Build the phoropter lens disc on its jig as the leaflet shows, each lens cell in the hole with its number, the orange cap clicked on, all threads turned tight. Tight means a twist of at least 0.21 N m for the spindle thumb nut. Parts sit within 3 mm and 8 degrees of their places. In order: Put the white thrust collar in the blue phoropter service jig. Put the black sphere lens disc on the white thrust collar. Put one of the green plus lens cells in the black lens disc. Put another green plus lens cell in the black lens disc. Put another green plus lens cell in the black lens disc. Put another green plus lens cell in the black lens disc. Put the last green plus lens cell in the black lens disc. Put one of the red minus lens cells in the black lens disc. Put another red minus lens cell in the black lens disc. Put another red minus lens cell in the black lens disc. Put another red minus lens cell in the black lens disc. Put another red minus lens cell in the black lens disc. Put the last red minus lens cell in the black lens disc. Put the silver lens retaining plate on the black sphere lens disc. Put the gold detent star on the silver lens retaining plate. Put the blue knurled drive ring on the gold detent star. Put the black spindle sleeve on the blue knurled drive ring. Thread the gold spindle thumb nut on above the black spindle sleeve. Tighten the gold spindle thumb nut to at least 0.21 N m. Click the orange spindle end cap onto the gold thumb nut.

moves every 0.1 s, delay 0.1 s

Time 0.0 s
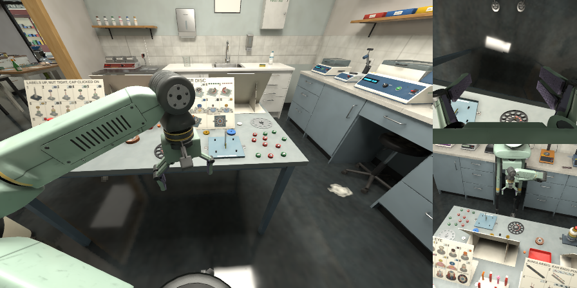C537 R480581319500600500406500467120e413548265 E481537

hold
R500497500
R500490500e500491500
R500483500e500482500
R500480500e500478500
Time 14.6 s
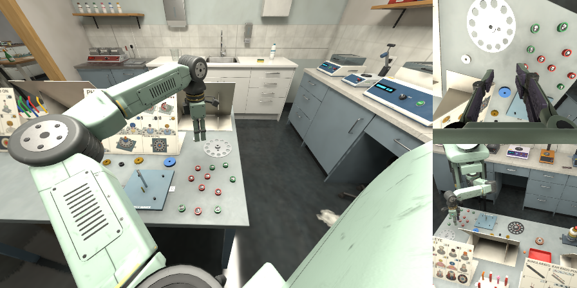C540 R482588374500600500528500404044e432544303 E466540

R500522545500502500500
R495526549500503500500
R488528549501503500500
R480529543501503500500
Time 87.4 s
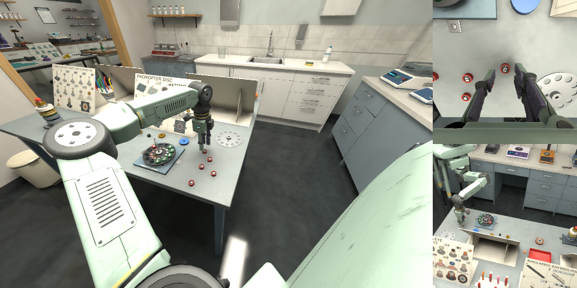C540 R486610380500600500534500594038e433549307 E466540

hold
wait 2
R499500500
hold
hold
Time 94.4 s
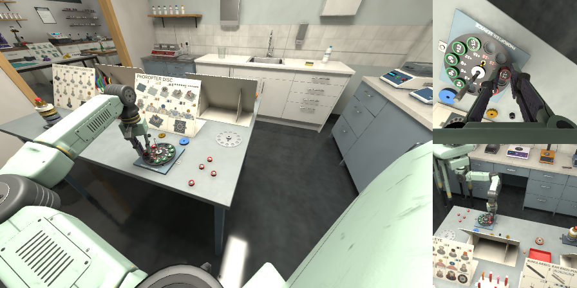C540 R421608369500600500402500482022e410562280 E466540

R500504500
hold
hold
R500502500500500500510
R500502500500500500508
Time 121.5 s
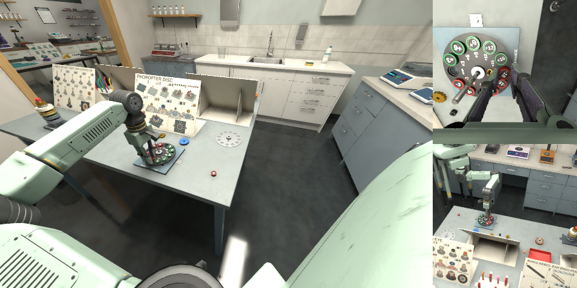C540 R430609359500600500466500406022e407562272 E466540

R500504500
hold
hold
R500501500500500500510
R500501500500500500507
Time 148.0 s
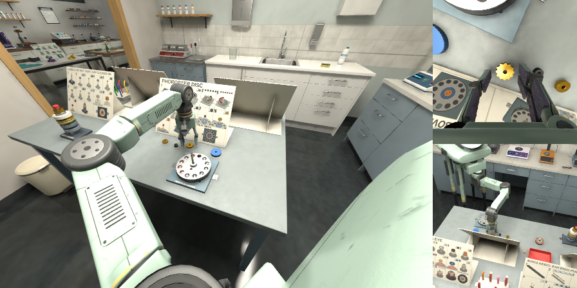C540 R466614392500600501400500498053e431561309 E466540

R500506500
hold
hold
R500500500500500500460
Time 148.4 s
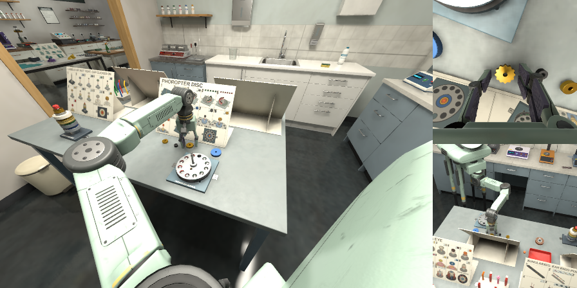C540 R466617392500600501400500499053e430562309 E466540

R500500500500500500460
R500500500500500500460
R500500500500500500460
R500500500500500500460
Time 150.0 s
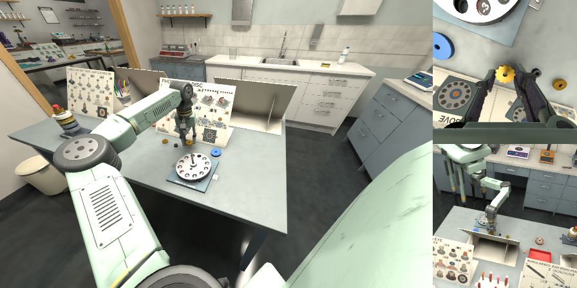C540 R468606386500600501400500496037e429556305 E466540

R511465462499494500500e489476478
R511467460499493500500e489476476
R511467460499493499500e491478476
R510471460499494499500
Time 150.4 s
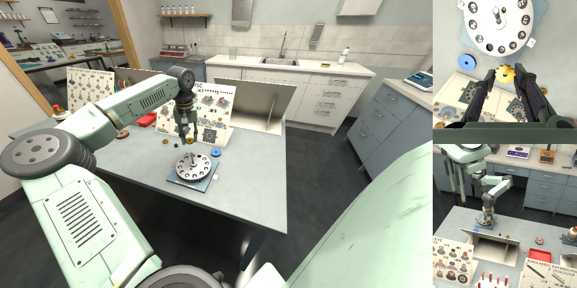C540 R473591370500600501401500487037e424546295 E466540

R509477462499496500500
R507486471499497500500
R505492482
R503497491
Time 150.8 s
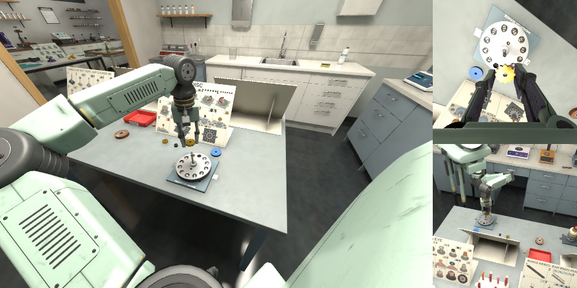C540 R476584357499600501402500482037e421541287 E466540

hold
R500500500
hold
hold
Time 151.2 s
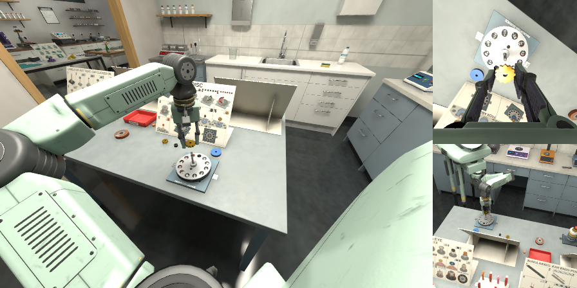C540 R476584356500600500402500482037e421541287 E466540

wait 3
R501500493
R503502487
R503508486
R502513489
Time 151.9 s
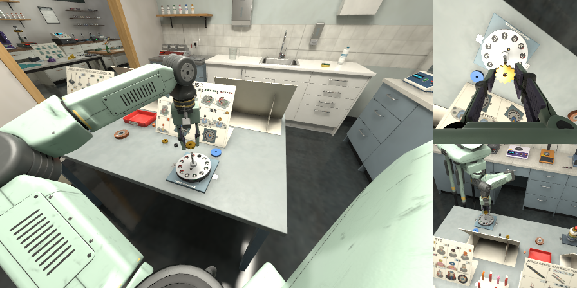C540 R477584353500600501402500482037e419542285 E466540

R500513495
R500511499
R500514500
R500520500
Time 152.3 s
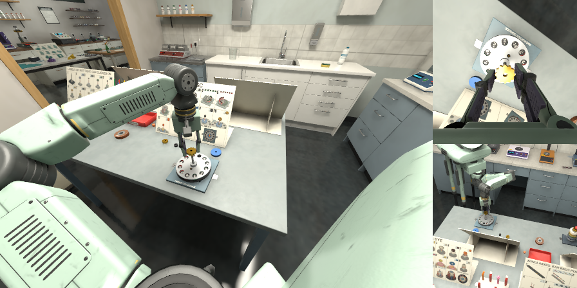C540 R477590351500600500402500482037e418544284 E466540

R499526500500499500500
R500530500
R500523500
R500514500
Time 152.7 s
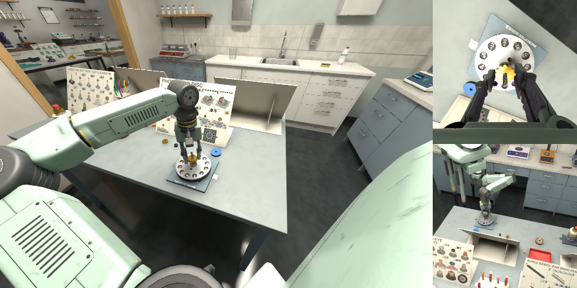C540 R477602351500600500402500481037e416549285 E466540

hold
R500501500
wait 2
R500502500500500500512
hold
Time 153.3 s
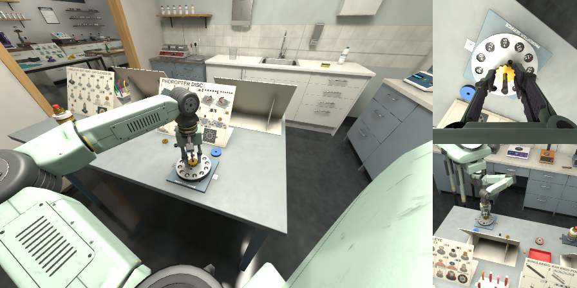C540 R477604351500600500402500481037e415550285 E466540

hold
hold
hold
hold
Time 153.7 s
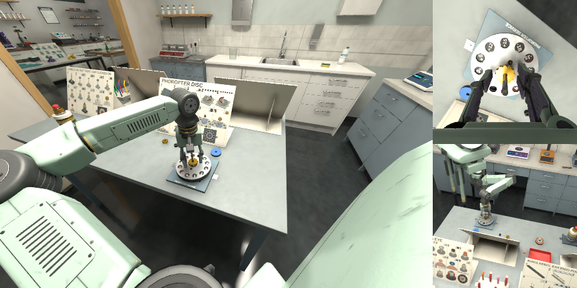C540 R477604351500600500402500481049e415550285 E466540

R500495500
R500486500
R500473500500500500517
R500461500
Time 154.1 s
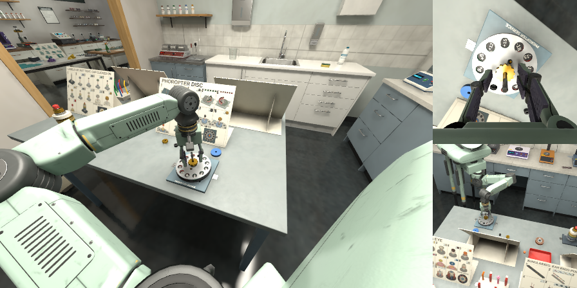C540 R477600351500600500402500481049e416548284 E466540

R502457502500502500500e510479501
R505462507500504500500e512481506
R512476516499507500500
R520491528499510500500
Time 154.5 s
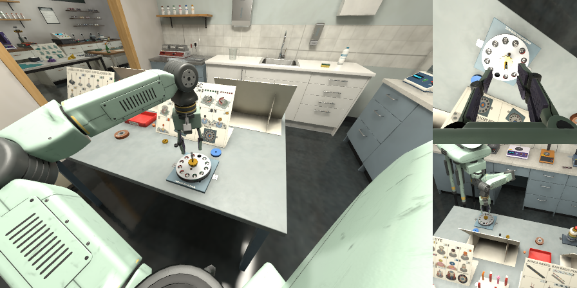C540 R478584353500600501401500485052e421541288 E466540

R526507534500513500500
R529522533500516500500
R527533530501518500500
R526539528501518500500
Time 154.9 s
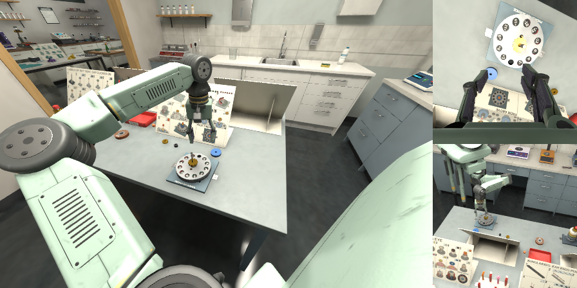C540 R489588367500600499400500507066e431546303 E466540

R523540525501516500500
R521542521501515500500
R515536516501511500500
R508527508501506500500
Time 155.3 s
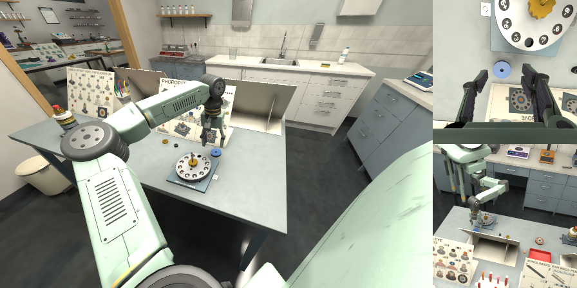C540 R499605376500600499404500530066e437555313 E466540

R503516503501503500500
R501507501
hold
hold
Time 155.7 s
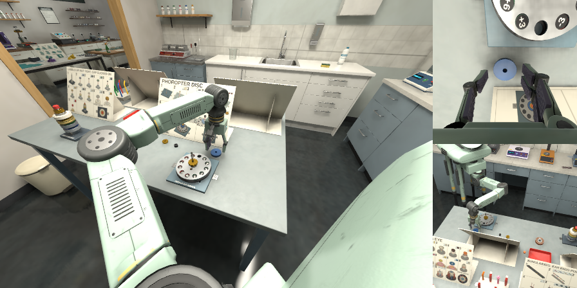C540 R500611378500600500406500533066e438558314 E466540

hold
hold
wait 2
R499506500
R499512500
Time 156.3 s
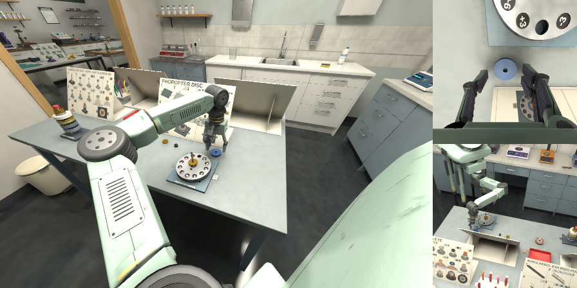C540 R500612378500600500406500533066e437558314 E466540

R499514500
R500512499
R500507499
hold
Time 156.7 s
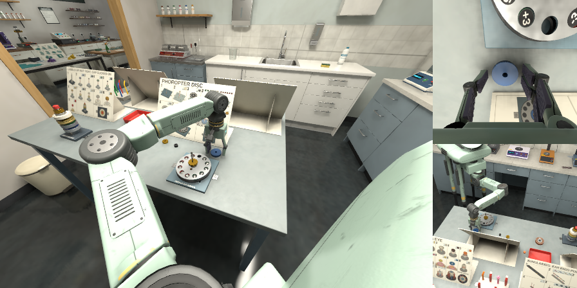C540 R500617378500600500406500533066e437560314 E466540

hold
R500500500500500500460
R500500500500500500460
R500500500500500500460
R500500500500500500460
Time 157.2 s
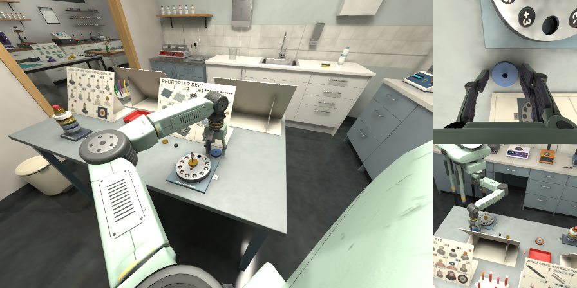C540 R500617378500600500406500533055e437560314 E466540

R500500500500500500460
R500500500500500500490
R500500500500500500490
R500500500500500500490
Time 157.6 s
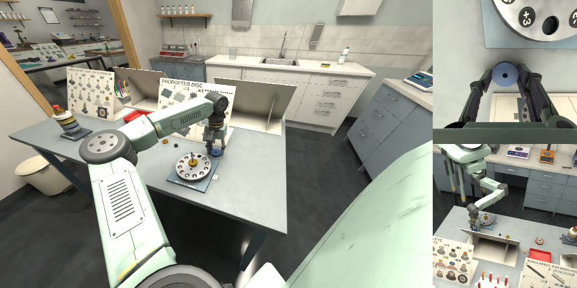C540 R500617378500600500406500533050e437560314 E466540

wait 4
R500494500
R499485500
R495473495
R490464489
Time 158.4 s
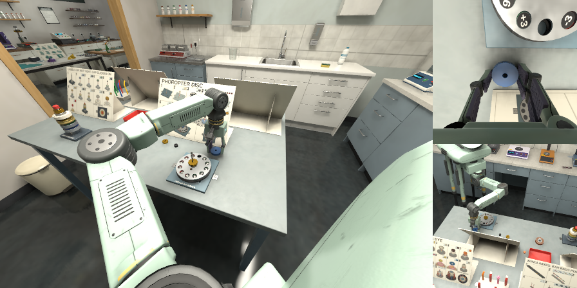C540 R499610377500600500406500533050e436557312 E466540

R484461483
R478462478
R475464475
R475467474
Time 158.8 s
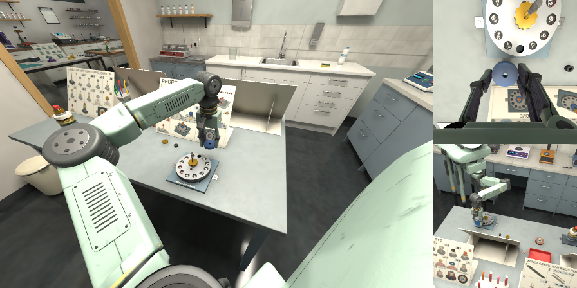C540 R490594368500600501406500533050e429550303 E466540

R475472475
R476479477e484489474
R480486482
R488493489
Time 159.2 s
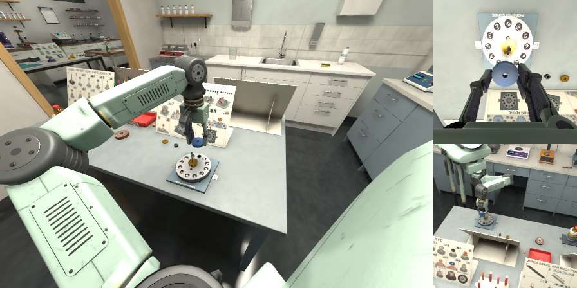C540 R481584359500600501406500533050e423545293 E466540

R495498496
R498500499
hold
hold
hold
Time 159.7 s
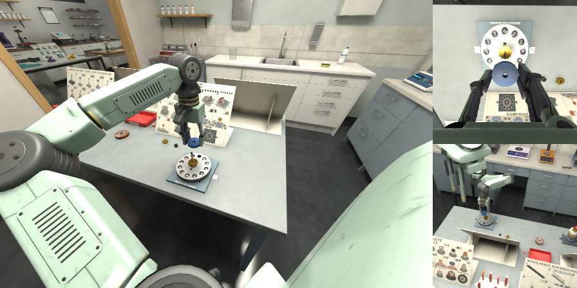C540 R479584357500600500406500533050e422545291 E466540

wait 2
R498500493
R495502487
R494506484
R495510484
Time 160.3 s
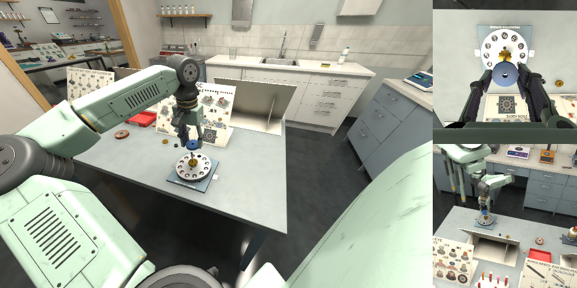C540 R477585353500600501406499533050e419546288 E466540

R497512490
R499512497
R500514500
R500516500
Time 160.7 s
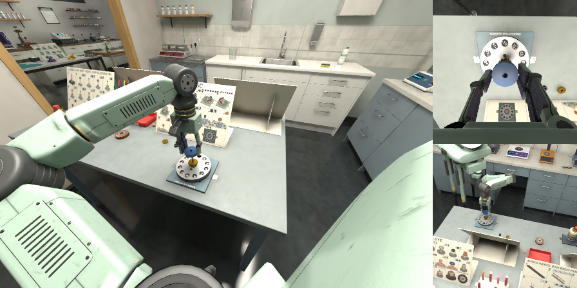C540 R477590350500600500406500533050e417549286 E466540

R500522500
R500527500
R500522500
R500514500
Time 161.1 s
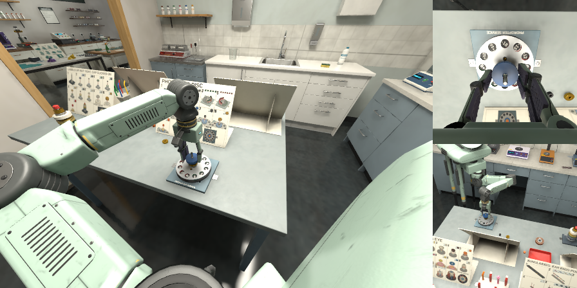C540 R477600350500600500406500533050e415554286 E466540

hold
hold
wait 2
R500501500500500500512
hold
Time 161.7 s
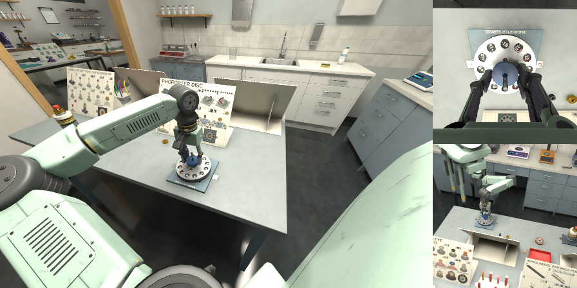C540 R477602350500600500406500533050e415554286 E466540

hold
hold
hold
hold
